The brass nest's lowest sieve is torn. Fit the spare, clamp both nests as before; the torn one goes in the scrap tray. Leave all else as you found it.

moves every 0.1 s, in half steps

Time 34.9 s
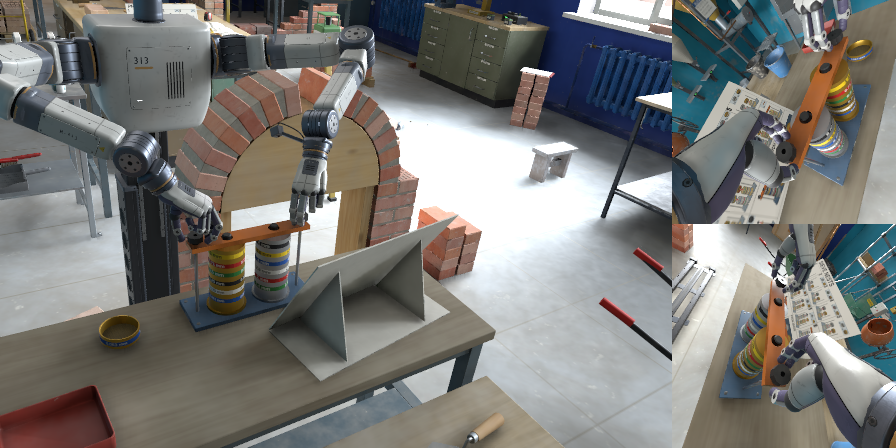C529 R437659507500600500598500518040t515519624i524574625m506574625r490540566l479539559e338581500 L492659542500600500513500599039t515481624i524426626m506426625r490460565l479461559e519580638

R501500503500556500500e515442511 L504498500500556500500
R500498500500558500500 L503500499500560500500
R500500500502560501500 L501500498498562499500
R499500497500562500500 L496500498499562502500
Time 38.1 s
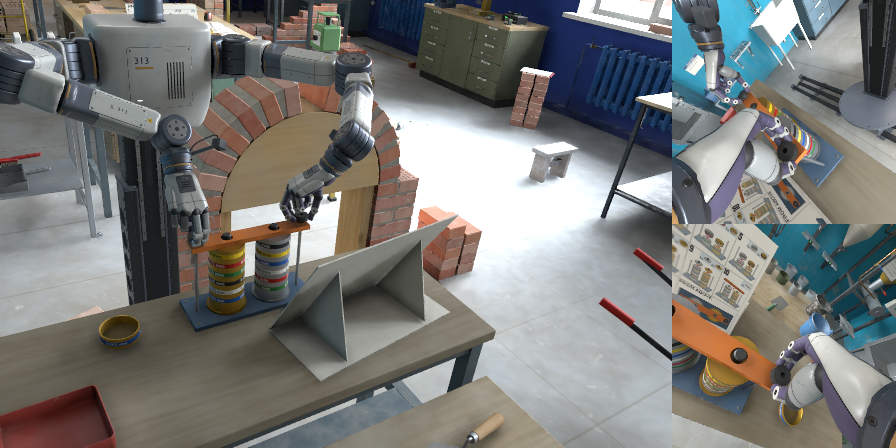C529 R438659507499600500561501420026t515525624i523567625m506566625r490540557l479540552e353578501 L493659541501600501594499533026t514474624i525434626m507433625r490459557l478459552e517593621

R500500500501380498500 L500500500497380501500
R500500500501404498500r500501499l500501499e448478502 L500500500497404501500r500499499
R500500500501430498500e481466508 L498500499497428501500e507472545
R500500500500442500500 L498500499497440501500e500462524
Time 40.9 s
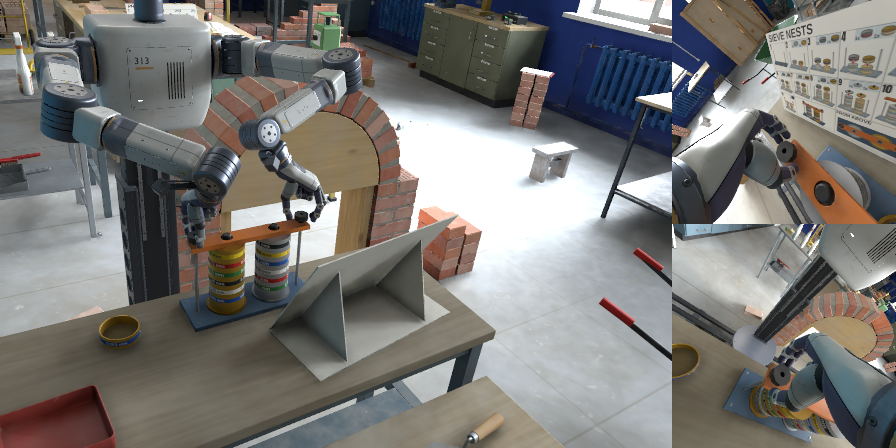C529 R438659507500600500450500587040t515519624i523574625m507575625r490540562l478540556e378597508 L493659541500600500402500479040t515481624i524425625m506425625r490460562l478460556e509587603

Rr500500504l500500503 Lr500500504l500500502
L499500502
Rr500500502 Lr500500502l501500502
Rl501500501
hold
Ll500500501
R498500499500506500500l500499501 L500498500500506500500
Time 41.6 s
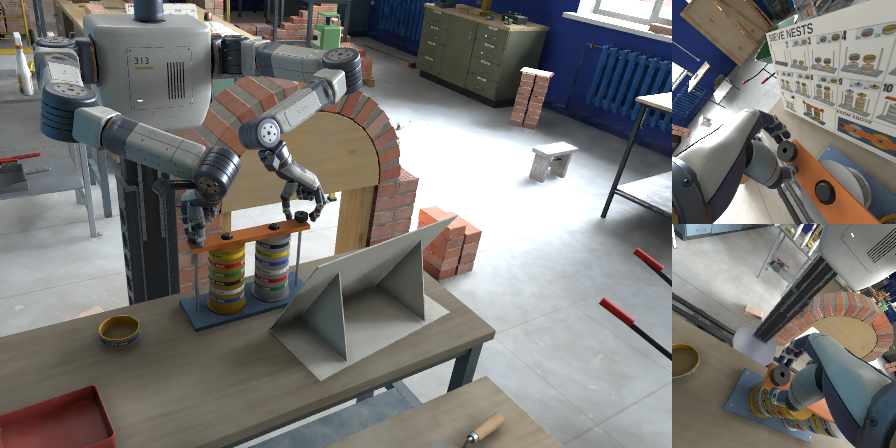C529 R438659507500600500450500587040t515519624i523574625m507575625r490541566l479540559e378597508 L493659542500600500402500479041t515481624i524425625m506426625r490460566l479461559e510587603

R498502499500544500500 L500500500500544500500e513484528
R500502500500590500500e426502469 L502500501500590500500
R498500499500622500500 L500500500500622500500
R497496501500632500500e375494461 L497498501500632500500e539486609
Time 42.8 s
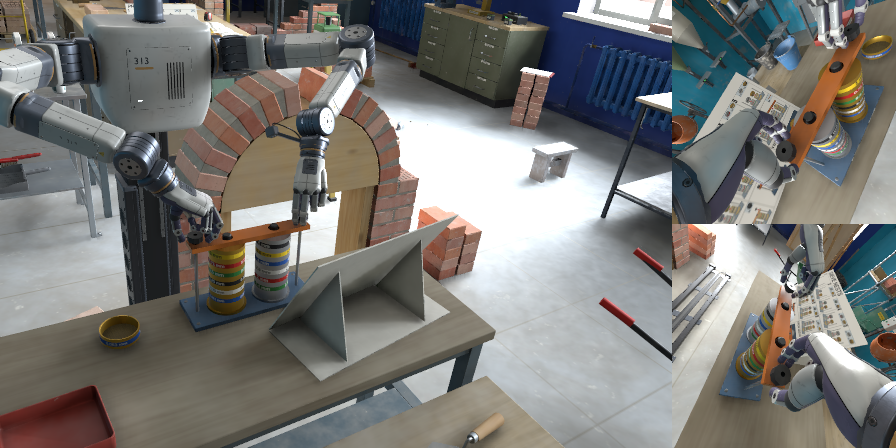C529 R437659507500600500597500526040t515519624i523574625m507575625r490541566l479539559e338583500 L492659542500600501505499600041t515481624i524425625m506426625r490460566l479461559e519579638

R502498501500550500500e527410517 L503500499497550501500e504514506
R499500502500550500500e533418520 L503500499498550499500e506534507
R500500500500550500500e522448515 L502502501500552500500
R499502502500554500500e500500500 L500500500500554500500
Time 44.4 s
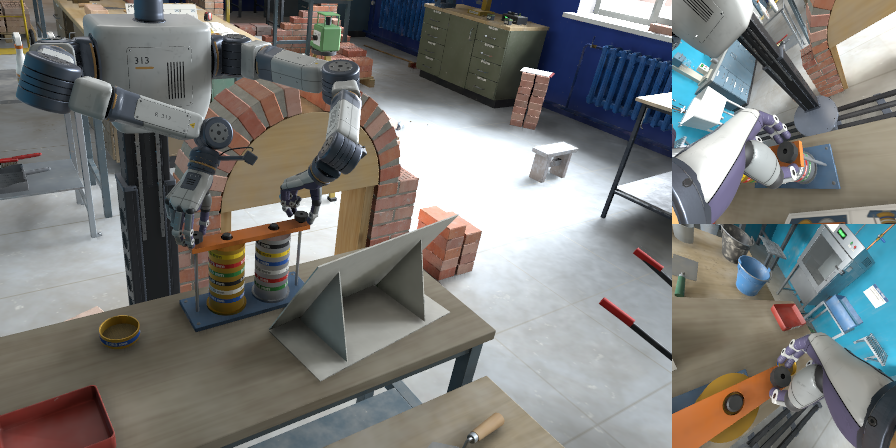C529 R438659506501600500466500406040t515519624i523574625m507575625r490541566l479539559e374583507 L492659542499600499579500439041t515481624i524425625m506426625r490460566l479461559e508594600

R500502504501554503500t500505500i500495500m500495500 L501498498504554497500
Rt500505500i500495500m500495500 L502500501502518496500t500496500i500505500m500505500
R499500502500504500500t500499500i500495500m500495500 Li500505500m500505500
Ri500497500m500494500 Lt500497500i500505500m500505500
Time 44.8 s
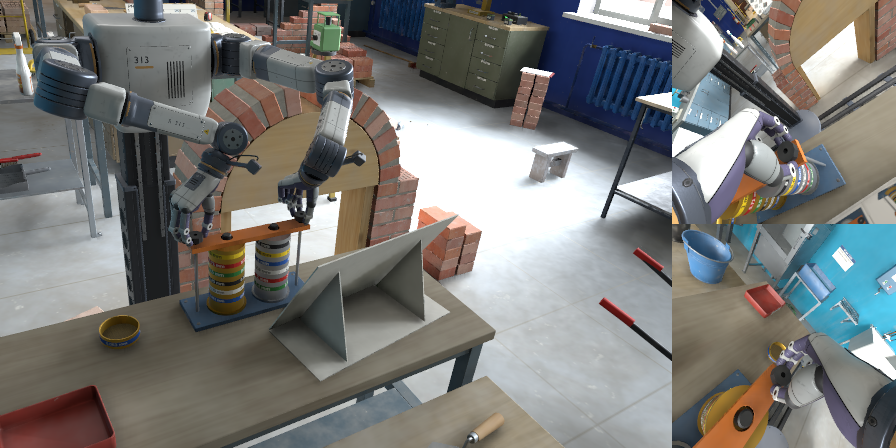C529 R438659507500600500436500423030t515524625i524568626m507568626r490541566l479539559e378585508 L492659542500600500554500416030t515477624i524432625m506432625r490460566l479461559e505593596

Rt500505499m500498499 L500500500500500500500t500501500i500505500m500505500
R502500501502500501500t501513497i499495498m500496497r500500498l500500498 Lt500496499i499502499m500501499
Rt501517496i499493498m499494497r500500497l501500497 Lt501490498i499505498m500504498r500500498l500500498
Rt501512497i499494498m499494498 Lt501484497i499506498m500506497r500500497
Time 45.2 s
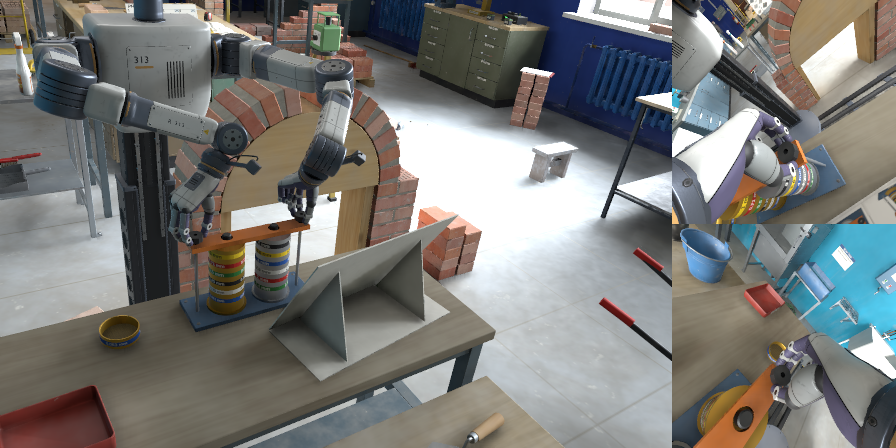C529 R438659507500600500436500423027t515525624i524567625m506567625r490541564l479539558e378586508 L492659542500600500554500416028t515476624i524433625m506434625r490460566l479461559e505593596

Rt501511498i499493498r500500497l501501497 Lt501489498i499505499m500505498l501500497
Rr500500497 Li499506499m500506498r500500497
Rl500500498 L501500498r500500497l501499498
Rm500495498r500500497l500500498 Lr500500497l500500498
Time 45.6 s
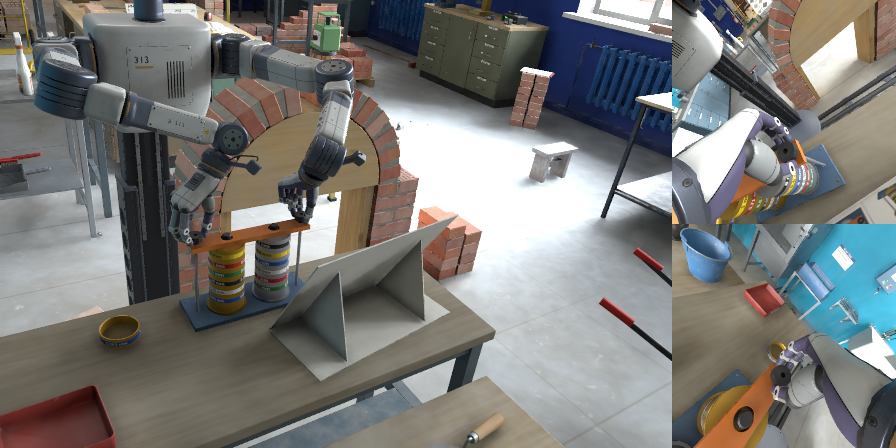C529 R438659507500600500436500423027t514525624i524567625m506567625r490540561l479540555e378586508 L492659542500600500554500416026t515475624i524433626m507434625r490460562l479460556e505593596

Lr500500497l500500498
Rr500501497l500501498 Lt501489498i499507498r500500497l500500498
Lt501487497i498508498m499508498l500499498
Lt501485496i498509497m499508497r500499498l500499498
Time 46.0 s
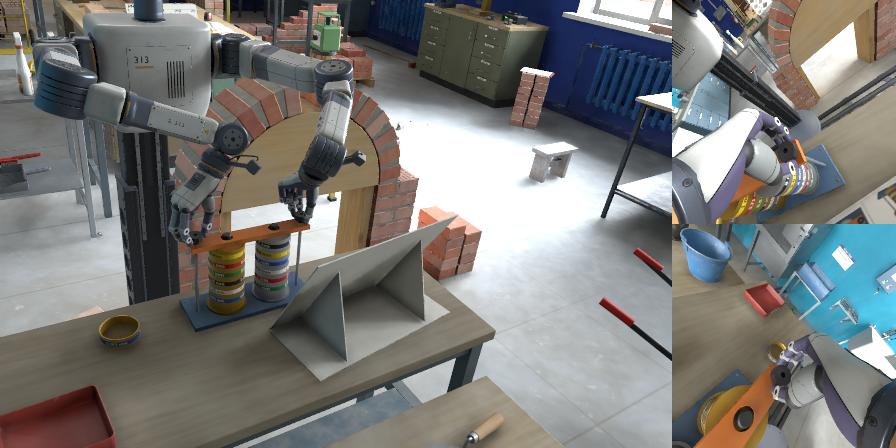C529 R438659507500600500436500423027t514525624i524567625m506567625r491541558l479541552e378586508 L493659541500600500554500416026t515475624i524433625m506434625r491460558l479460553e505593596

R500500500500486500500r499501498l500501499 L500500500500486500500
R500500500500442500500 L500500500500442500500m500508497l500499499e520502527
R500498500500398500500e441466479 L500500500498398499500t501486497i499509498r499499499l500499499
R500498500498372499500 L500500500498372499500t501490498i499507499m500506498
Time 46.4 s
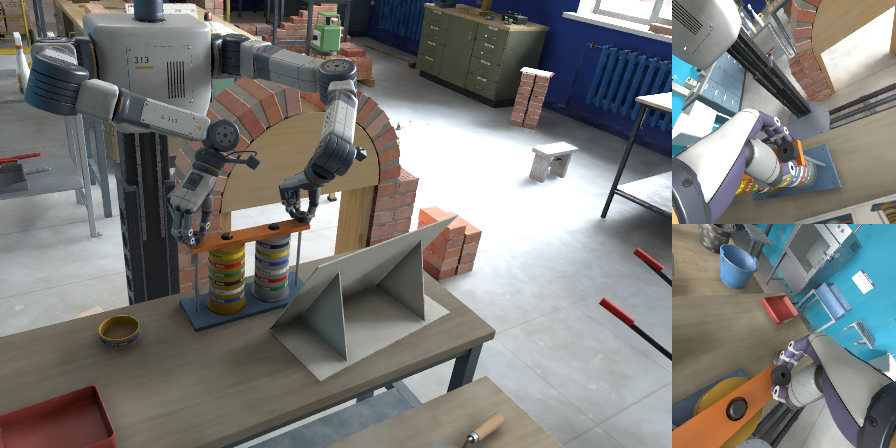C529 R438659507500600501464501407027t515525624i523567625m506566625r490542556l478542551e373583506 L493659541500600500577500437026t515475624i524433625m506434625r490459557l478458551e508594601

R500498500498366499500t501513497i499493498m500494498r500501500e402464474 L501500498500366500500t501488497i499508498r499499499e551502604
R500498500500366500500t501515496i499492498 L503500499499364502500t502486497m500507498r500498499
R500500500500364500500t501516496i499491498m500493498e386480479 L503500499499364502500t502485496i498509497m500508497e539486620
R500500500500368500500 L502500501497366501500
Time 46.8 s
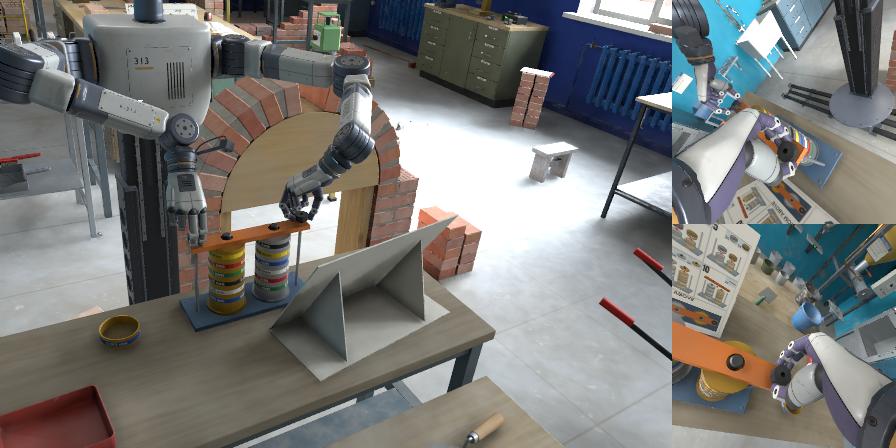C529 R438659507499600500548501412026t515526624i524567625m506566625r490543556l478542551e354578502 L493659541501600501598499518026t515475624i524434625m506434625r490457556l478458551e517593620

R500498500501376498500e410484495 L502500501497374501500e523470601
R500500500501400498500 L500500500497400501500i499509498
R500500500501426498500e471468506 L500500500497426501500
R500500500501442498500 L500500500497440501500
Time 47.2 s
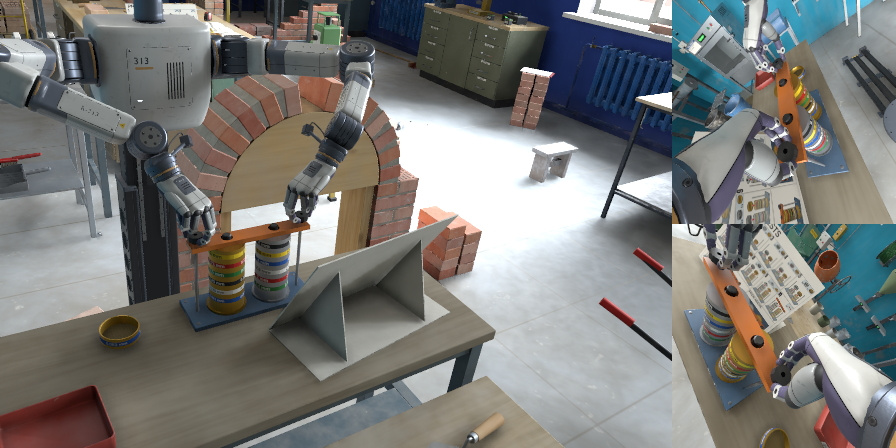C529 R437659507500600499593500463026t515526624i524568625m506567625r490543556l478542551e342574501 L493659541500600501565499576026t515475624i524434625m506434625r490457556l478458551e520588635

R500500500502446501500 L502500501500444500500t501490498i499506499m500505499e498458519
R500500500502446501500 L501500503500446500500
R501500498500446500500e487520494 L499500502500446500500m500505498
R501500498501448498500e470570484 L499500502500446500500e498480504
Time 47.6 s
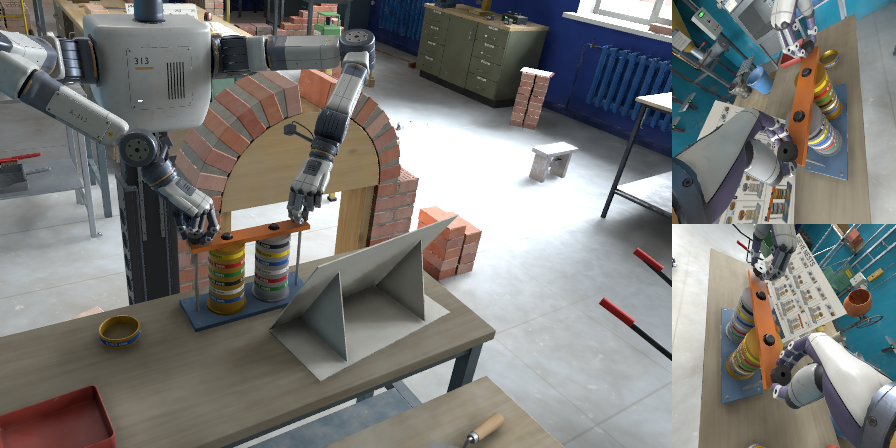C529 R437659507499600500600501497026t515526624i524567625m506567625r490543556l478542551e342571502 L493659541500600500534500594026t515475624i524434626m506434625r490457556l478458551e519581638

R500500500500448500500t500515496i499490497e467594480 L499500502500446500500
R500500500500446500500 L500500500500448500500t502489498i498507498m500507498
R500500500500442500500 L500500500500444500500t503486497i498508498m500508498
R500498500500432500500 L499500502500432500500t504484496i498509497m500509497
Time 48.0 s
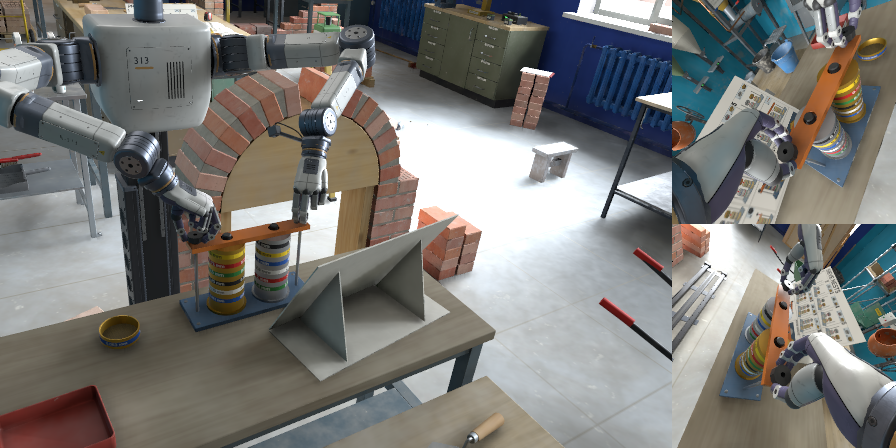C529 R438659507499600500595500531026t515526624i524567625m506566625r490543556l478542551e338586499 L493659541500600500500500600026t514475624i524434626m506434625r490457556l478458551e519579638

R500498500500420500500e532550497 L500500500500420500500
R500500500500408500500 L500500500500408500500t503485496
R500500500501390498500e582536505 L500500500500390500500e489506424
R500500500501376498500 L500500500500376500500
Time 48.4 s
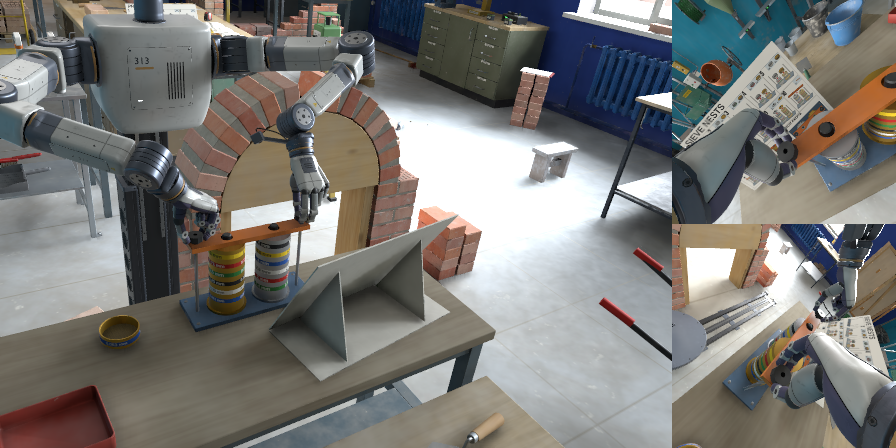C529 R438659507500600500563500578026t515526624i524567625m506566625r490543556l478542551e347596499 L493659541500600500445500584026t515475624i524434625m506434625r490457556l478458551e518582631

R500500500500366500500e626516524 L498500499500366500500e469498379
R500500500498366499500 L498500499500364500500
R500500500497364501500e629492541 L498500499503362499500
R500500500499376502500t499511497i499494498m500495498 L497500501503374499500t502489498i499505499m500505498
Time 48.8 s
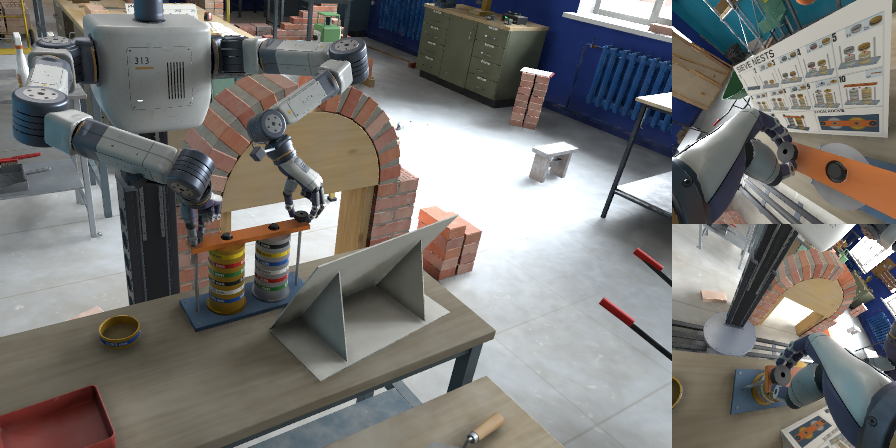C529 R438659507501600500492500600026t515526624i524567625m506566625r490543556l478542551e370598504 L493659541500600499403500523026t514475624i524434625m506435625r490457556l478458551e512583610

R500498500498420504500t500504500i500498500m500499500 L497500501503420499500t501496500i500501500m500501500
Rt500499500i500501500m500502500 Lt501501500i500498500m500499500
Rt500497500i500503500m500504500 Lt501503500i500497500m500497500
R500500500497502501500t500495500i500505500m500506500 L498500499502502501500t501505500i500494500m500494500
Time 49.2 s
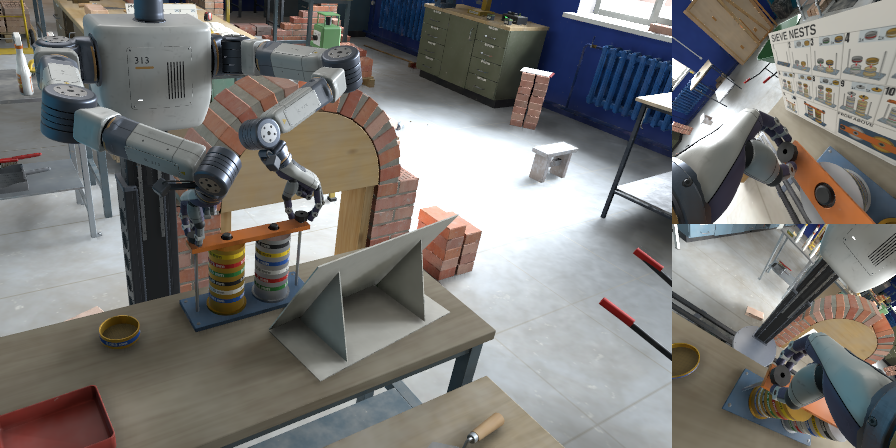C529 R437659507500600501448499586030t515523625i524568625m506568625r490543556l478542551e378597508 L493659541501600499403500477030t514477624i524432625m506432625r490457556l478458551e509586603

Rt500495500i500506500m500507500r500498504l500498504 L498500499502504501500t501506500i500493500m500492500r500501502l500501501
R501502498500514500500t500497500m500504500r500499504l500499503 L500500500502516501500t501502500i500495500m500495500r500502506l501502505
R501502498500556500500r500497504l501498506 L500500500500556500500i500498500r500502505l500502504e515482534
R498500499500600500500r500499505e417504465 L500500500500598500500r500503504l501501506
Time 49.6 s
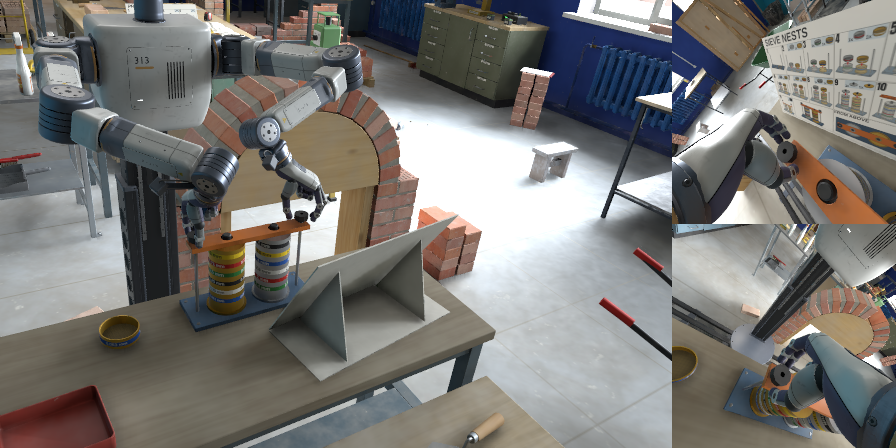C529 R438659507500600500460500592040t515519625i524574625m506574625r490541560l478540555e376598507 L493659541500600500400500490041t515481624i524426625m506425625r490459561l479460555e510585605

R496498498498626499500l501499504 L499500502500624500500r500502503l500501504
R496496500498634499500r500501503e369492463 L496498503500632500500r500501503l501500504e539488614
R500498500501636498500r500500502 L498498504500634500500l500500502
R500498500501632498500m501500500r500500502l500500501e378474482 L499498502499632502500e524494613
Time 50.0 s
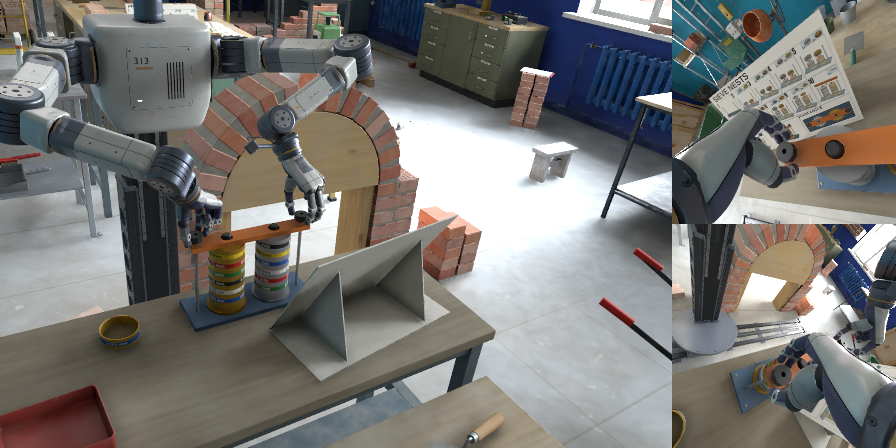C529 R437659507499600499541501591041t515519625i524574625m506574625r490540565l479539559e354597500 L492659541500600501425500566040t515481624i524426625m506425625r490461564l479461559e517582624

R500500500502618496500 L502500501499618502500r500499501
R500498500501602498500e426454498 L502500501497602501500r500499501e506480562
R500500500502590496500 L502500501497588501500r500499501
R500498500501576498500e473430505 L501498498499576502500
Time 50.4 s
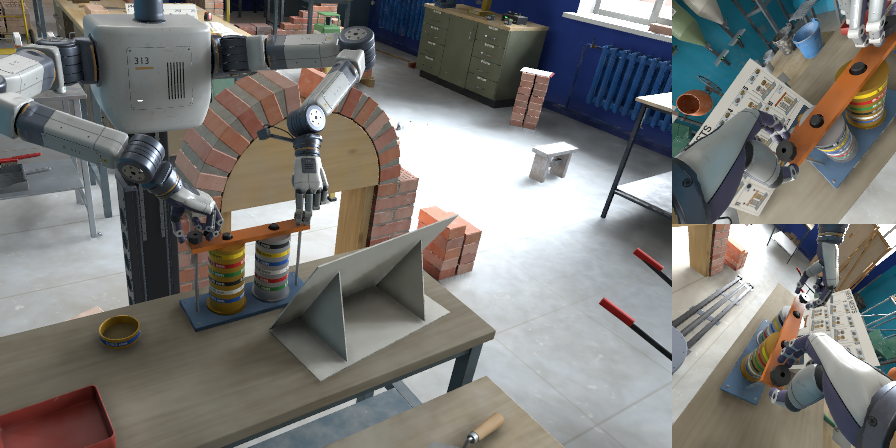C529 R438659507499600500590501543041t515519625i524574625m507574625r490540566l479539560e339589499 L492659542501600501486499599040t515481624i524426625m506425625r490460565l478461560e519579637

R499500502501564498500e496420509 L504498497499564502500r500500501
R500498500500558500500 L504498497499558502500e503512508
R500502500500556500500e516434512 L503500499500556500500
R502500501500558500500e509458509 L502502501500558500500
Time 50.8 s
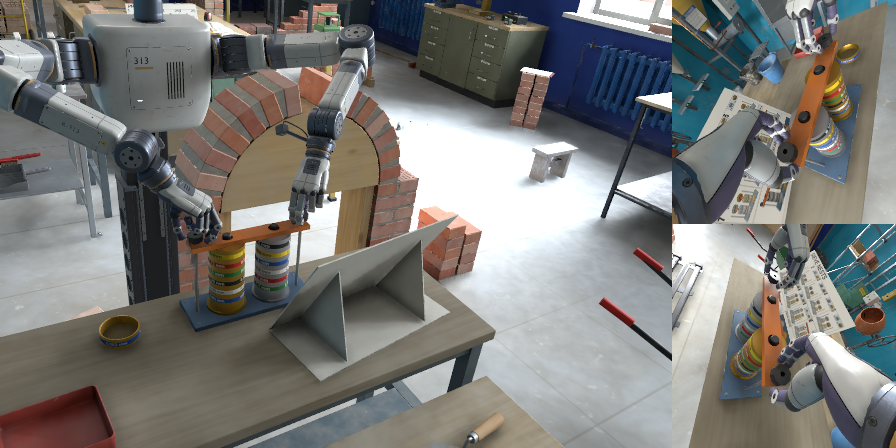C529 R437659507500600500600500505041t515519625i524574625m507574625r490540566l479539560e340575501 L493659541500600501526499597040t515481624i524426625m506425625r490460566l478461560e519580638

R501500503500558500500 L500500500498560499500
R500500500500560500500 L498500499499562502500
R501500498500562500500 L498500499499562502500
R501500498500566500500 L500500500500564500500
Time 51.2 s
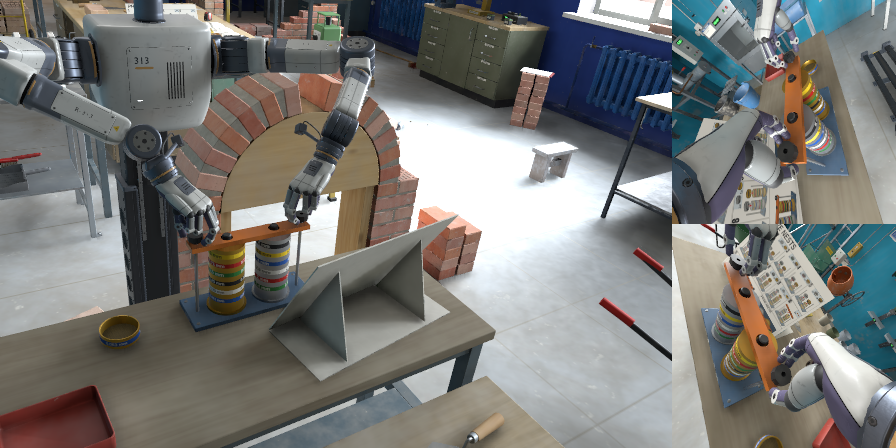C529 R437659507499600500594501467041t515519625i524574625m507574625r490540566l479539560e341574501 L493659541500600500561500579040t515481624i524426625m506425625r490460566l478461560e520587636

R501500498500586500500e535522497 L500502500500584500500
R501500498500608500500 L501500498500606500500
R502500501498624499500e596514508 L501500498500626500500e479522395
R503500499500632500500e614512516 L501502498500632500500
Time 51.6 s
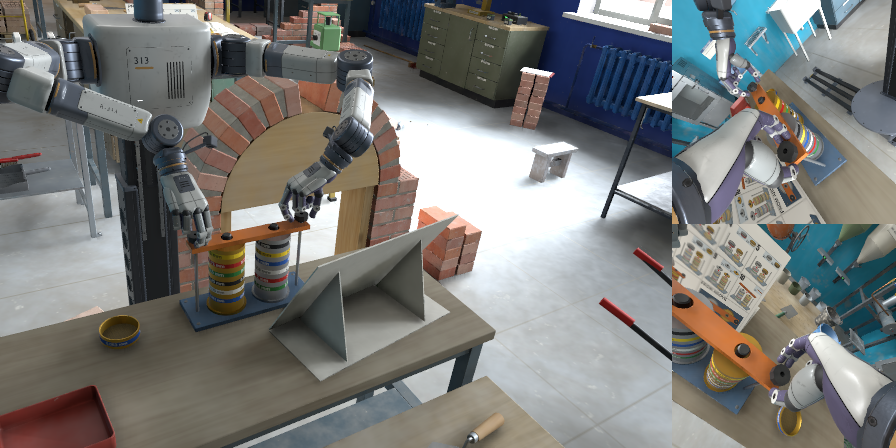C529 R437659507500600501555501417041t515519625i524574625m507574625r490540566l479539560e351578501 L493659542500600500596500527040t515481624i524426625m506425625r490460566l478461560e518593623

R503500499499632502500 L501502498500634500500
R499502502499634502500e611524528 L498502499501634498500e450504386
R498500504499634502500 L498498499501634498500
R498500504501630503500t500505500i499495500m500495500e586536529 L500498500502628496500t500496500i500505500m500505500e448488414
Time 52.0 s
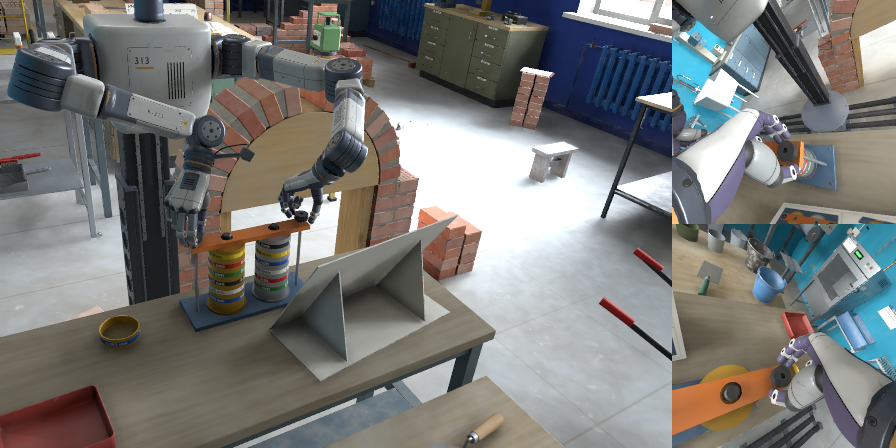C529 R438659507501600500473500404041t515519625i524574625m507574625r490540566l479539560e371582506 L493659541499600499583500444040t515481624i524426625m506425625r490460566l478461560e510594603

R499500502501592503500t500506500 L500498500502590496500t500495500
R501502503501546503500i500495500m500495500 L502500501502546496500i500505500m500505500
R499502502502512501500t500505500i500495500m500495500 L502500501502514496500t500496500i500505500m500505500
R501500503500504500500t500499500i500495500m500495500 L502500501501504498500t500497500i500505500m500505500
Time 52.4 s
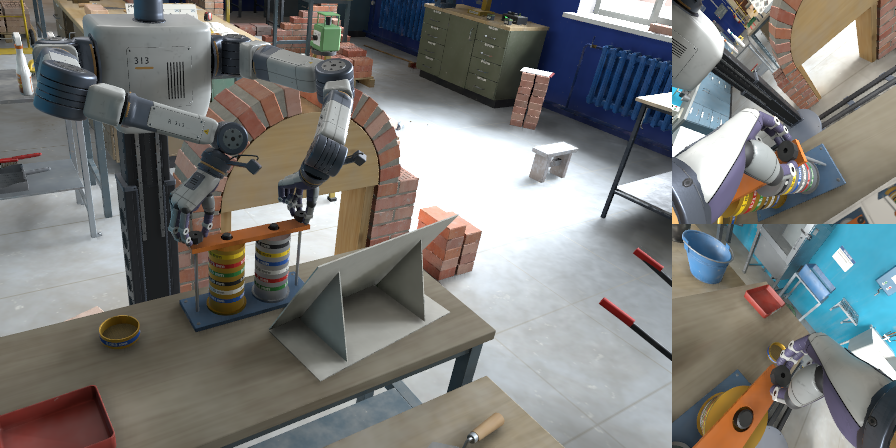C529 R438659507500600500436500423030t515524625i524568625m507569626r490540566l479539560e378586508 L493659541500600500554500416030t515476624i524431626m506432626r490460566l478461560e505593596

R500500500t500501500i500499500m500499500 Lt500501500i500501500m500506500
Rt500507498i500498499m499497498r500500499l500500499 Lt500497499i499502499m500502499
Rt501515496i499495498m499495497r500500497l501500497 Lt501490498i499506499m500504498r500500498l500500498
Rt501519495i499492498m499492497 Lt501483496i499509498m499506497r500500497l501500497
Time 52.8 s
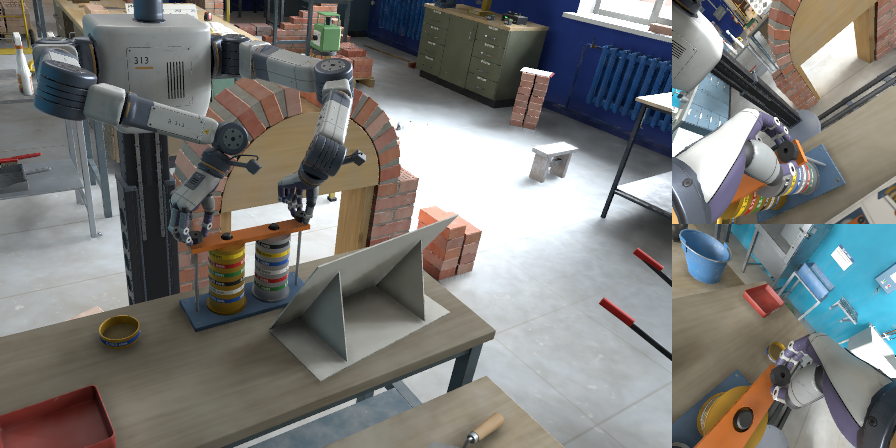C529 R438659507500600500436500424027t515525624i524567625m506567625r490540565l479539559e378586508 L492659541500600500554500416028t515476624i524432626m507433626r490460566l478461559e505593596

Rr500500497l501501497 Lt501488498i499507499m499505498r500500497
R500498500500478500500r500500497l501500497 L500500500500478500500t501487497i499508498m500507498r500500497l501499497
R500498500500432500500r500500497e460472486 L500500500500434500500t502487497r500500497e524504533
R500498500500390500500r500500497l500500498 L500500500500392500500t502486496m500507497r500500497l500500498
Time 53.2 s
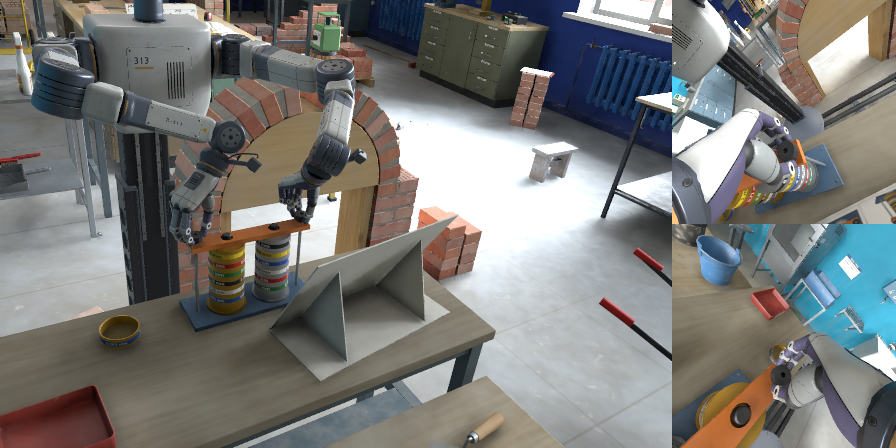C529 R438659507500600500449500414026t515526624i524567625m505567625r490540561l480539555e376584507 L493659541500600500566500425026t514474624i524433626m506434626r490460562l479460555e507593598

R498500499500368500500e410464471 L502500501500370500500t502485496i499509497r500500497l500500498e549502589
R498500499500364500500r500501497l500500498 L502500501500364500500t503484496m499508497l500500498
R500498500500364500500e386474475 L502500501500362500500r500499497l500499498e550490619
R500500500500366500500l500501498 L500500500497364501500l500499498
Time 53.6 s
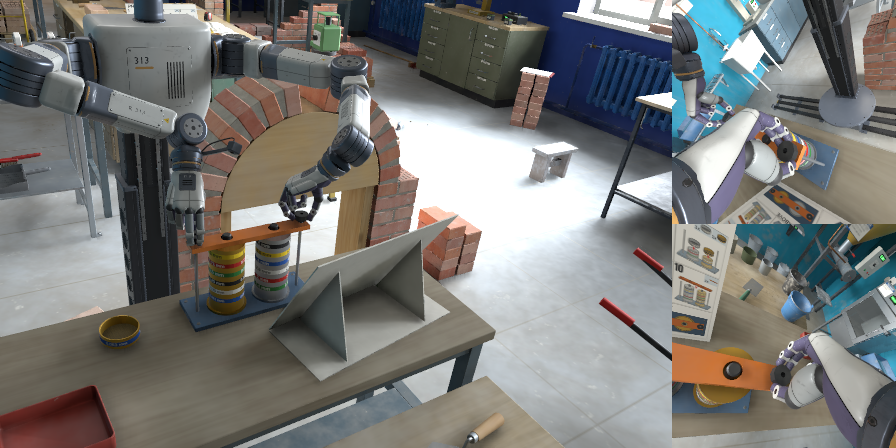C529 R438659507500600500532500405026t515526624i524567625m505567625r490540558l479539553e358579502 L493659541501600501600499501026t514474624i524433625m506434625r490460558l479460553e515593616

R500500500500368500500e392484489 L500498500497366501500m500508497e533478617
R500498500501380498500r499501499 L500498500497378501500r499499499l500499499
R500498500501404498500e448476502 L500498500497402501500
R500500500503428499500t500516496i498492498r500501499l500501499e477464507 L499498502497426501500
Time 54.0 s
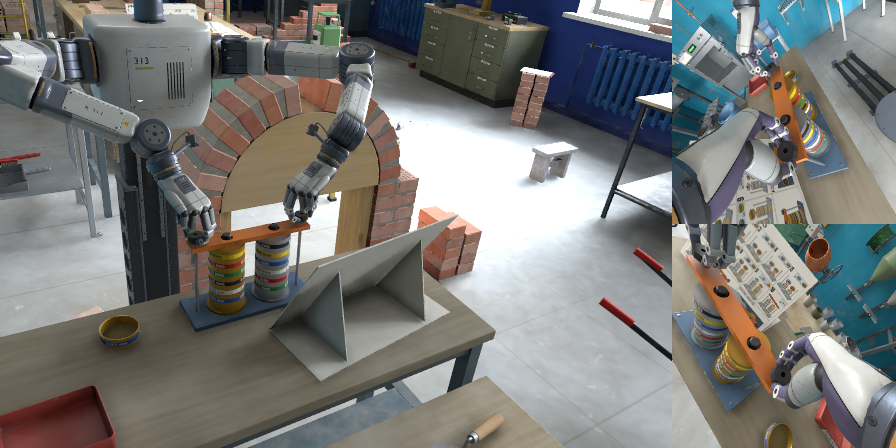C529 R437659507499600500586500449026t515526624i524567625m505567625r490541557l479540552e342576501 L493659541501600501575499566026t514474624i524433625m506434625r490459557l478458551e520589634

R500500500503440499500 L499498502497440501500r500498499
R500500500503442499500 L499500502497444501500e498462519
R501500498500444500500r499502499l500501500e494502499 L499500502500444500500
R501500498498446499500 L499500502500444500500
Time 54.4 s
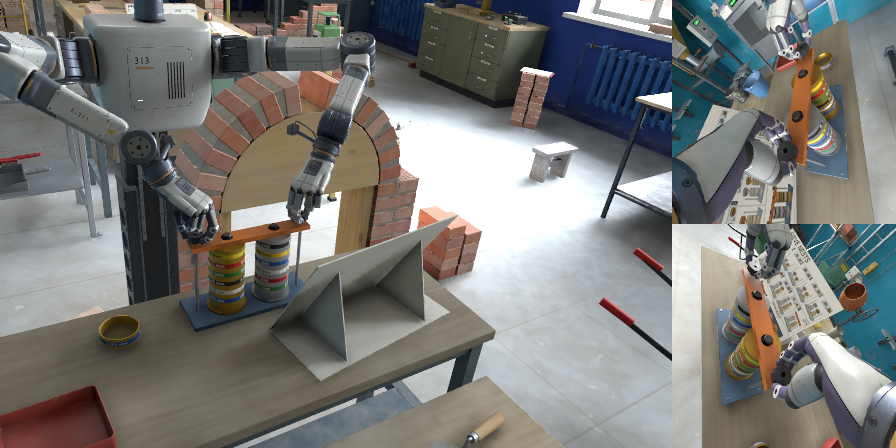C529 R437659507499600500600501492026t515526624i523567625m505567625r490542556l478541551e342571502 L493659541500600500539500592026t514474624i524433625m506434625r490457556l478458551e519582638

R501500498498446499500 L497500501500446500500e496476503
R501500498500446500500 L497500501500446500500
R500498500500444500500 L500500500500446500500
R500500500500436500500 L498500499500438500500t505484496i498509498
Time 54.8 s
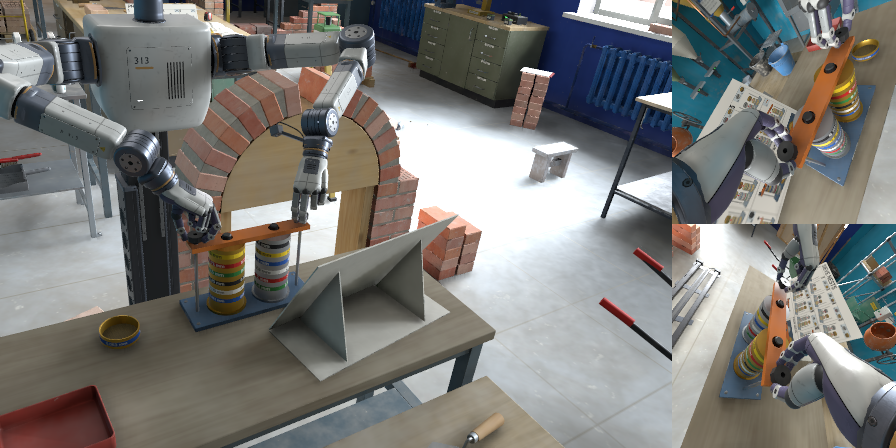C529 R438659507500600500597500526026t516526624i523567625m505566625r489543556l478542551e338582500 L493659541500600500504500600025t514474624i524433625m506434625r490457556l478458551e519579638

R500500500500424500500 L498500499500424500500
R500500500500414500500 L498500499500414500500e499514464
R500500500500400500500 L498500499500400500500
R501500498500382500500e596534508 L498500499500384500500e484500408
